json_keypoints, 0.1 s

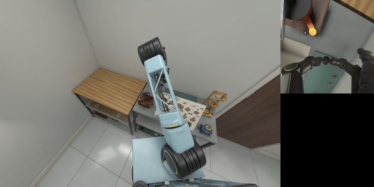R 756 -94 161, 5 -1 -100, 99 -16 5, 17, tips 0 -24 158, 30 101 173, 0 17 160, -30 101 174. Base. Camera 17 198 986, 64 -5 -77, -8 -100 0
{"arm": {"points": [750.3, -92.6, 281.1, 737.6, -91.3, 160.4, 774.3, -97.4, 162.2], "thumb": [0.0, -23.5, 157.7], "index": [30.3, 100.5, 173.1], "middle": [0.0, 17.0, 159.5], "ring": [-30.3, 101.0, 173.5]}, "base": [0.0, 0.0, 0.000]}

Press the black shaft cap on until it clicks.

{"arm": {"points": [750.0, -43.7, 297.8, 744.8, -43.7, 177.4, 766.9, -47.2, 178.5], "thumb": [0.0, -21.1, 156.6], "index": [30.3, 101.1, 173.4], "middle": [0.0, 11.9, 157.0], "ring": [-30.3, 100.9, 173.6]}, "base": [-0.1, 0.0, 0.000]}
